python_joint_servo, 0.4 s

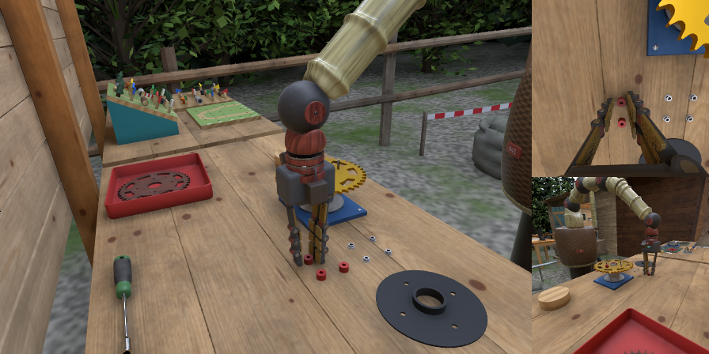R joints -26 60 25 47 -1 48 -91, 721 333 25, 1 0 -100, -89 -46 0, 26. Torso joints 391. Base. Camera 715 882 435, 12 -90 -41, -99 -10 -8
arm.servo_j([-0.451, 1.049, 0.434, 0.815, -0.010, 0.831, -1.593])
arm.gripper.move(0.026)
torso.move(0.391)
base.move(0.000, 0.000, 0.000)

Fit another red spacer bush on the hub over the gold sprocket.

arm.servo_j([-0.452, 1.054, 0.435, 0.813, -0.010, 0.824, -1.592])
